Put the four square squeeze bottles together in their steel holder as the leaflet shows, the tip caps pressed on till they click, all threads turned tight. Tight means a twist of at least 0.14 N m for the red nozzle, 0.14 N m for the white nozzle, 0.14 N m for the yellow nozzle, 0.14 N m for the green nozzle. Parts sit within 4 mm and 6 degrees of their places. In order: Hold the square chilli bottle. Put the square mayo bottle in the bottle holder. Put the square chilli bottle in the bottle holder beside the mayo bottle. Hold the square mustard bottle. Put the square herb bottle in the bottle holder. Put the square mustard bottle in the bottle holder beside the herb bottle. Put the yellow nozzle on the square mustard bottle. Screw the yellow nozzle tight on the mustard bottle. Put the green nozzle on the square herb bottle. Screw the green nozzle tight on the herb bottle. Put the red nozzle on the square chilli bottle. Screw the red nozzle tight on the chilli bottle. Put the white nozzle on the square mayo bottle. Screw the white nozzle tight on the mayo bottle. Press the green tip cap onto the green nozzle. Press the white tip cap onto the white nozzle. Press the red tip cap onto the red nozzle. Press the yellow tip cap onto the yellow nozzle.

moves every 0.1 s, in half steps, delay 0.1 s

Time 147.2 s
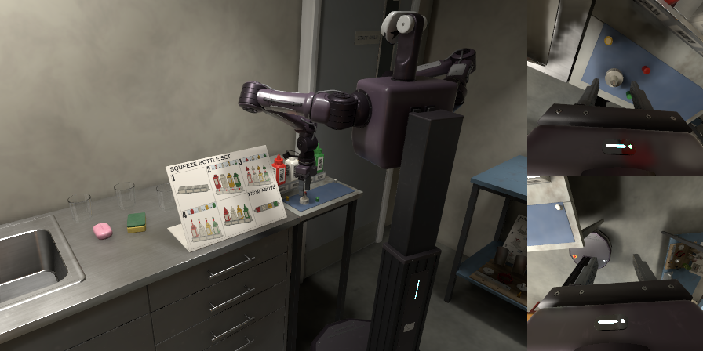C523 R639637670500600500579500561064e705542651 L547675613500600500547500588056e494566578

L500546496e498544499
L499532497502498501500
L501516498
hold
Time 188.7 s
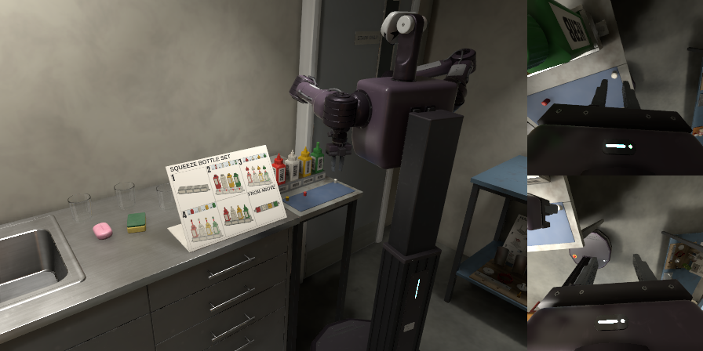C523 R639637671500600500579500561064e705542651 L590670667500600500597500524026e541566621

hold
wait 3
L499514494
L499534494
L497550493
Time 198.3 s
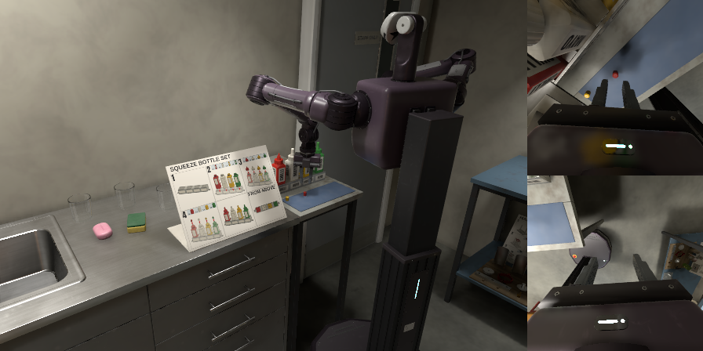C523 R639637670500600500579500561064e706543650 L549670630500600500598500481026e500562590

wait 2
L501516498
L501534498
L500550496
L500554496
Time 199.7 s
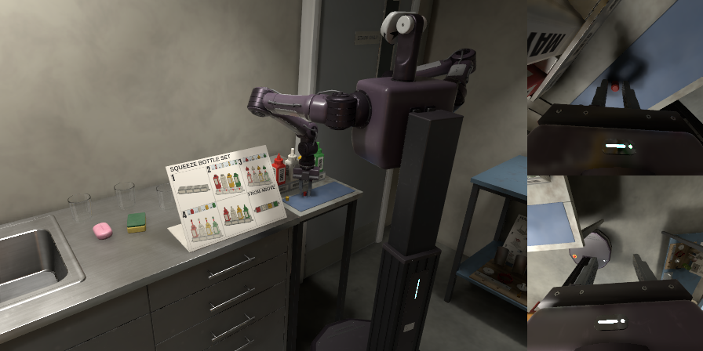C523 R639637670500600500579500561064e705542651 L550684630500600500598500481026e501573592

hold
hold
hold
hold
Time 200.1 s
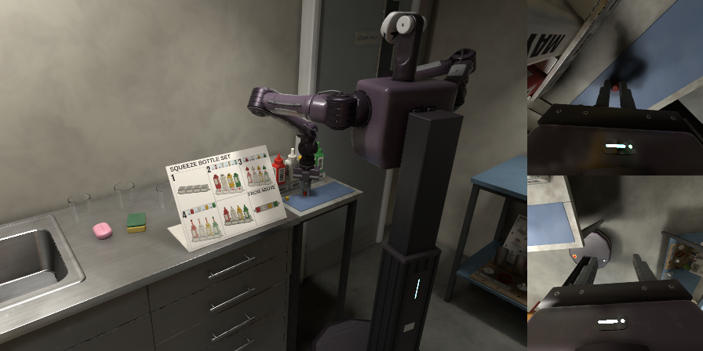C523 R639637670500600500579500561064e705542650 L550684630500600500598500481013e501573592

hold
hold
L493480500
L486458503
L476426508
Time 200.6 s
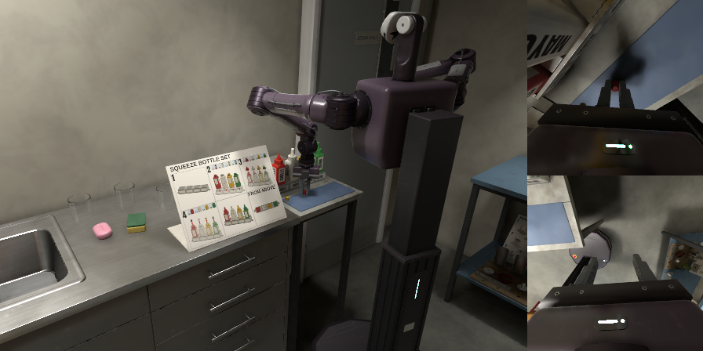C523 R639637671500600500579500561064e705542651 L549681631500600500598500481013e501572592

L466400509
L461386513e484438462
L461384513e491440466
L463382514e495436466
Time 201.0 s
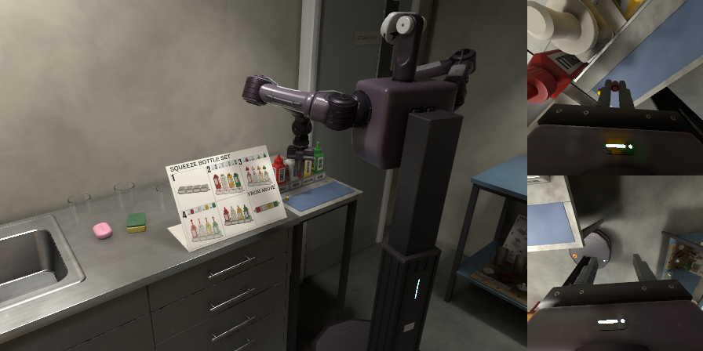C523 R639637670500600500579500561064e706543650 L541660634500600501598500481013e497561584

L462386516e504430472
L456396517e510430473
L450414518e513442480
L444448521
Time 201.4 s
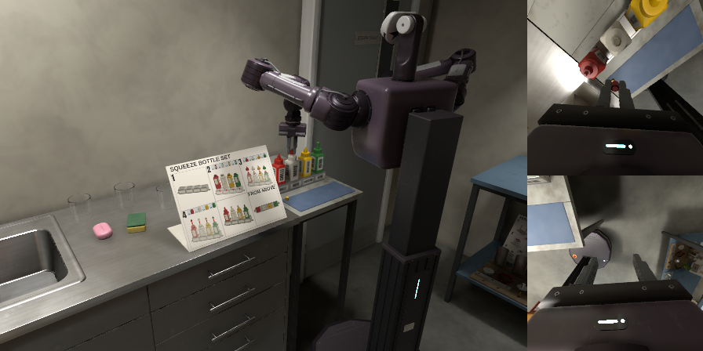C523 R639638670500600500579500561064e705542651 L532636638500600500598500481013e497547576

L444480521
L454504516
L469516511
L485518505
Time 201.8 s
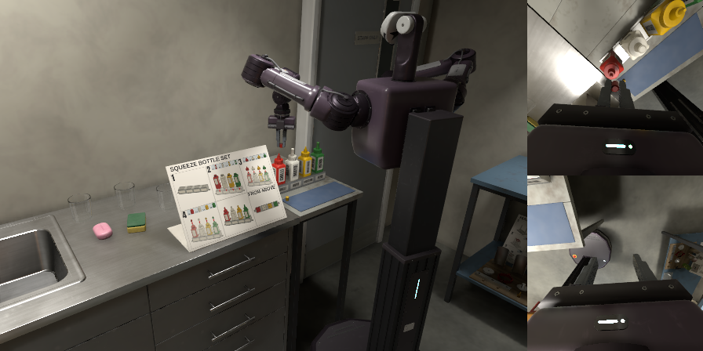C523 R639637670500600500579500561064e705542651 L521632642500600500598500481013e498543574

L496516500
L500510496
L502504497
hold
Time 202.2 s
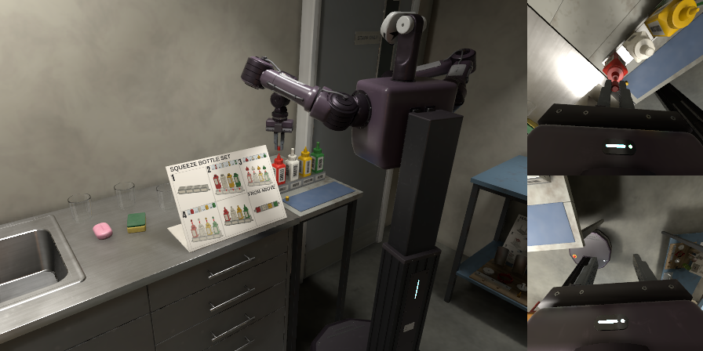C523 R639637670500600500579500561064e706542650 L520636642500600500598500481013e497545575

L501500498
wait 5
L501506498
L501516498
L499520497
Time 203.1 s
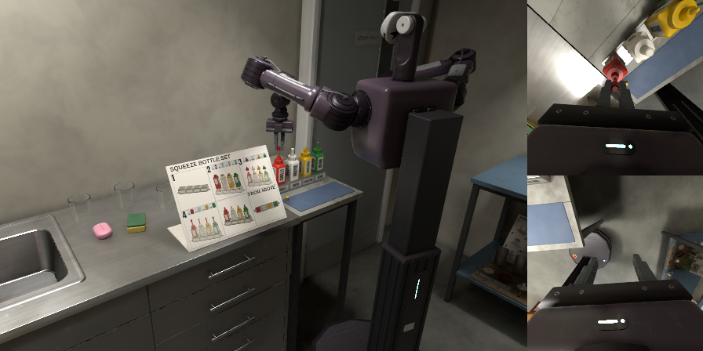C523 R639637670500600500579500561064e706542650 L520637643500600500598500481013e497546575

L499518497
L502518497
L502514497
L501512498
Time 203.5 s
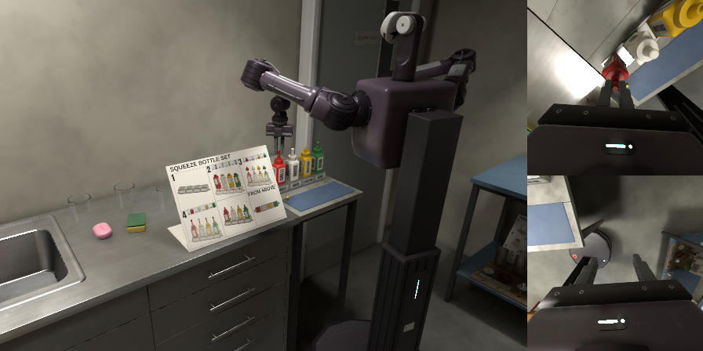C523 R639637670500600500579500561064e706542650 L520641643500600500598500481013e497547576

L501510498
L500512496
L499516497
L499516497
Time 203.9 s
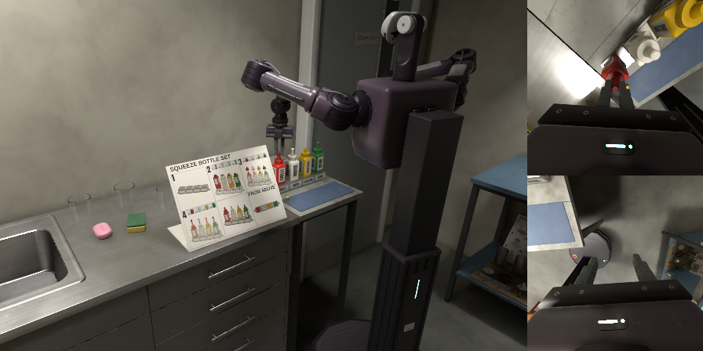C523 R639637670500600500579500561064e705542651 L520642643500600500598500481013e497548576

hold
hold
L500508496498500499513
L500502496
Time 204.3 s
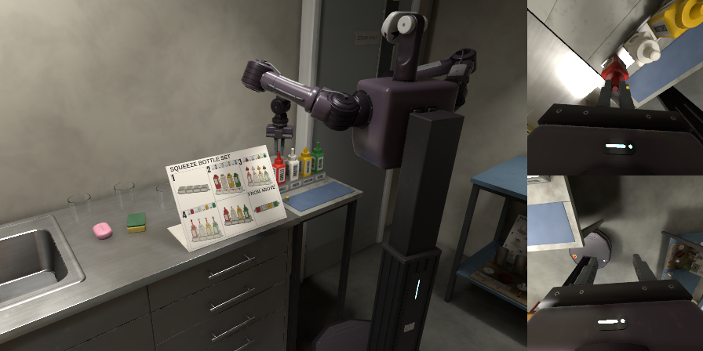C523 R639637670500600500579500561064e705542651 L520642643500600500598500481013e497548577

L499500497
hold
hold
hold
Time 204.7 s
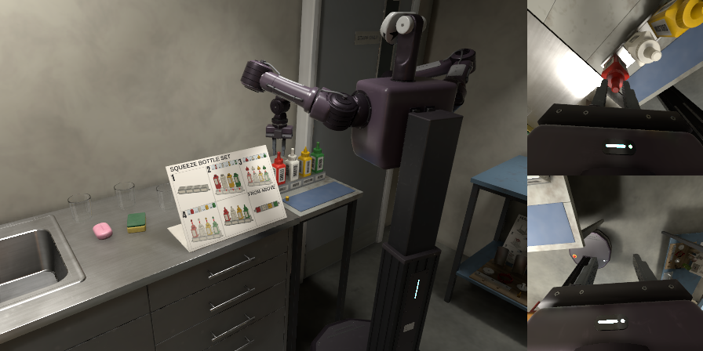C523 R639638671500600500579500561064e705542651 L520642643500600499598500481026e497548577

hold
hold
hold
L501480498
L504462490e504480490
